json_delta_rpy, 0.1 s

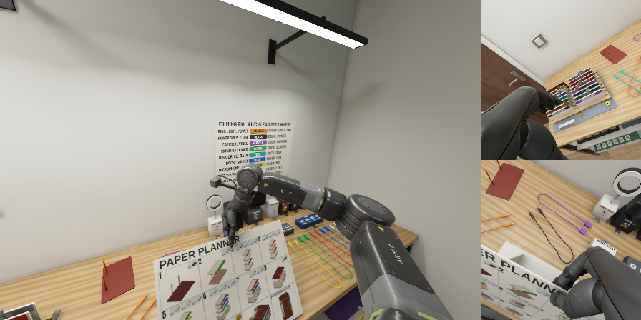R 444 -290 251, -42 32 -85, 87 -12 -48, 0, tips 15 38 125, 24 51 126, 6 51 124, -10 41 56, -22 41 51. L 272 341 476, 0 0 -100, -100 0 0, 96, tips 15 12 123, 21 -106 124, 4 -106 125, -13 -107 122, -28 -104 102. Base. Head -37 13. Camera 82 -55 628, 78 -58 -25, -60 -80 2

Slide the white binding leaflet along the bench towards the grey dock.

{"right": {"position": {"x": -2.6, "y": -17.5, "z": -0.1}, "rotation": {"roll": 0.2, "pitch": -0.2, "yaw": 1.3}}}
